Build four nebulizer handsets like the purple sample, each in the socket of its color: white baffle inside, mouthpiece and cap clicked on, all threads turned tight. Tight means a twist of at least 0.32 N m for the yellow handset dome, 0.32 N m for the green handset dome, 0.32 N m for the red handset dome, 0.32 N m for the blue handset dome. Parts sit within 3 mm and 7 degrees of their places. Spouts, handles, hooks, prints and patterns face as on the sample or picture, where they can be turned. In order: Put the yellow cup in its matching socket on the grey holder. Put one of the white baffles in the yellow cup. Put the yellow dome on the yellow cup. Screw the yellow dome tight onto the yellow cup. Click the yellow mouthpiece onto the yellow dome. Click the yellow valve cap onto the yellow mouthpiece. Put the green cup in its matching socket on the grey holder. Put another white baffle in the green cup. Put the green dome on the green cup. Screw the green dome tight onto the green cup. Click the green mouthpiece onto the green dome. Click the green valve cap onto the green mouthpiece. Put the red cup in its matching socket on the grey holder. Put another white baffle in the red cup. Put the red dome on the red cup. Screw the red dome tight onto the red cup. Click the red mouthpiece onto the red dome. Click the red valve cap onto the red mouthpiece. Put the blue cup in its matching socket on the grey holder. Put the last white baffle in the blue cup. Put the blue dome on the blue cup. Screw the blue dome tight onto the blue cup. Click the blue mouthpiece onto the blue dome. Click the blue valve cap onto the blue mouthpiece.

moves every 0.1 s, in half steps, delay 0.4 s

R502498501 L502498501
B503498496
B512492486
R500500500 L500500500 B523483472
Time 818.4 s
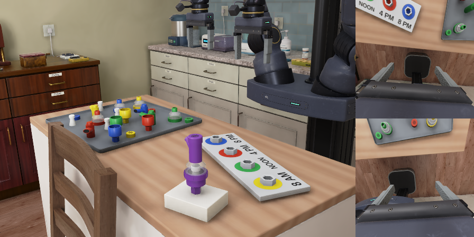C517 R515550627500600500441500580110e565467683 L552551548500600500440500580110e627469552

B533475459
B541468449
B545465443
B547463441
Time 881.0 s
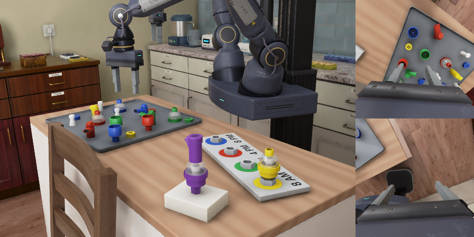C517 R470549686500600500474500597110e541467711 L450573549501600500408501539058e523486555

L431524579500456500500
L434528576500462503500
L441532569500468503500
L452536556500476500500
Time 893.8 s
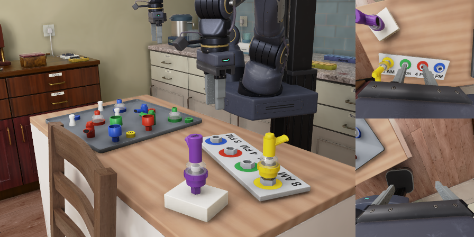C517 R470549686500600500474500597110e541467711 L512565475500600500466500594042e558481534

L432516576
L432518576
L429520575
L430520574
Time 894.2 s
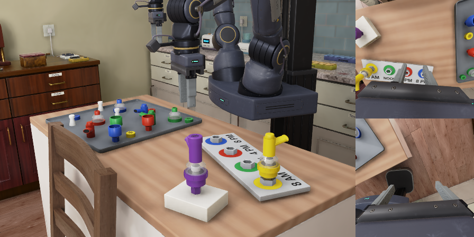C517 R470549686500600500474500597110e541467711 L496568492501600500466500594042e552480537

L430522574
L432524573
L430530574
L434534572
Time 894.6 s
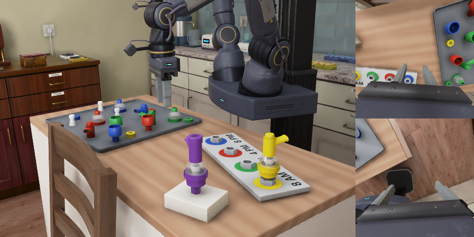C517 R470549686500600500474500597110e541467711 L481573508501600500466500594042e543482540

L445538561
L456540548
L474536529
L490530513
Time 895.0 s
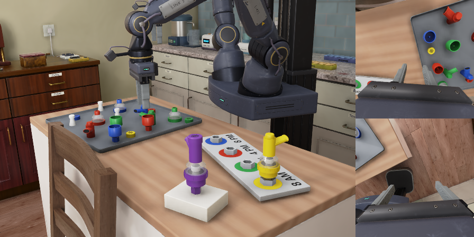C517 R470549686500600500474500597110e541467711 L465579524501600500466500594042e531487543

L496518505
hold
hold
hold
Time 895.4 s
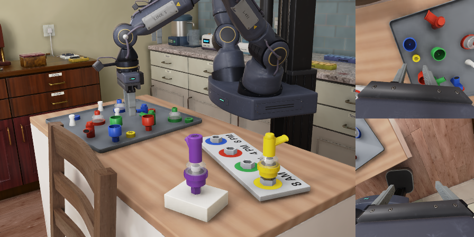C517 R470549686500600500474500597110e541467711 L457587533501600500466500594042e524491545

hold
hold
L503500498
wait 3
L500522503
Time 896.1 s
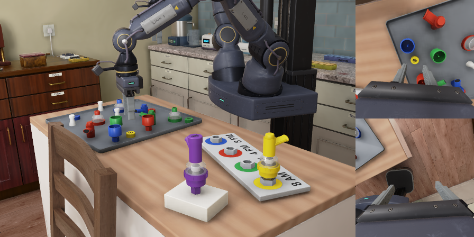C517 R470549686500600500474500597110e541467711 L456589533500600500466500594042e524492545

L498546501
L498558501
L501554502
L503540500
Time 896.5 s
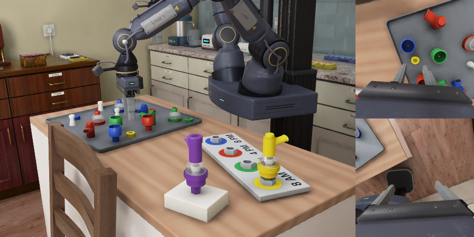C517 R470549686500600500474500597110e541467711 L456589533500600500466500594042e523492545

L503524500
L503512500e498510491
hold
hold
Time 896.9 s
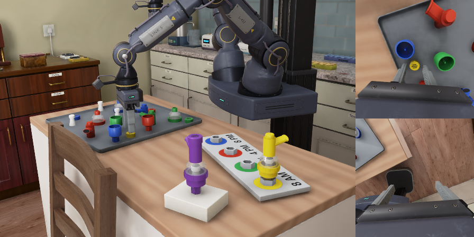C517 R470549686500600500474500597110e541467711 L456602533501600500466500594042e519498544

hold
L501498502500500500479
hold
hold
